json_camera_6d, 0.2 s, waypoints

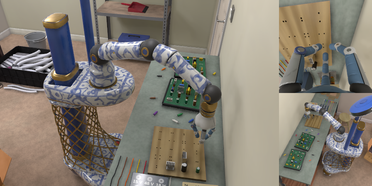R 283 204 1141, -1 79 61, 72 43 -55, 23, tips 0 -19 146, 17 10 146, -17 10 147. Base. Camera 940, 0 -79 -61
{"arm": {"position": [0.283, 0.204, 1.141], "rotation": [0.695, -0.432, 0.574, 0.719, 0.428, -0.548], "gripper": 0.023, "thumb": [0.000, -0.019, 0.146], "index": [0.017, 0.010, 0.146], "middle": [-0.017, 0.010, 0.147]}, "base": [0.000, 0.000, 0.000]}

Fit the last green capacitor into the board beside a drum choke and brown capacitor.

{"arm": {"position": [0.284, 0.203, 1.141], "rotation": [0.695, -0.432, 0.575, 0.719, 0.428, -0.548], "gripper": 0.023, "thumb": [0.000, -0.019, 0.146], "index": [0.017, 0.010, 0.146], "middle": [-0.017, 0.010, 0.147]}, "base": [0.000, -0.045, 0.002]}
